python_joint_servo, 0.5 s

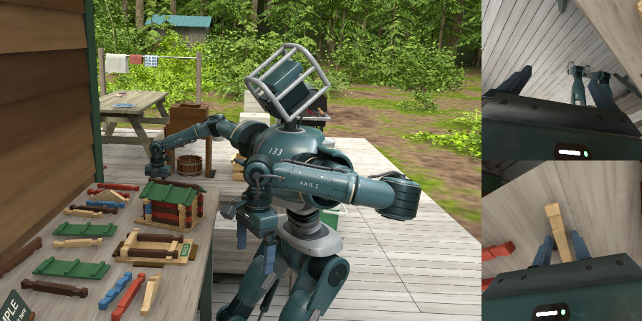R joints 72 97 -98 70 -79 67 100, 264 -692 19, -1 0 -100, -78 63 0, 37. L joints 142 76 -128 117 106 -97 38, 362 357 238, 0 0 -100, 0 -100 0, 110. Torso joints 384. Base. Camera 810 1085 722, -46 -84 -29, -88 47 4
right.servo_j([1.248, 1.689, -1.703, 1.224, -1.377, 1.167, 1.742])
right.gripper.move(0.037)
left.servo_j([2.484, 1.323, -2.230, 2.038, 1.857, -1.687, 0.662])
left.gripper.move(0.110)
torso.move(0.384)
base.move(0.000, 0.000, 0.000)

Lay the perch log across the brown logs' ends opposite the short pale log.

right.servo_j([1.248, 1.689, -1.703, 1.225, -1.377, 1.164, 1.743])
right.gripper.move(0.000)
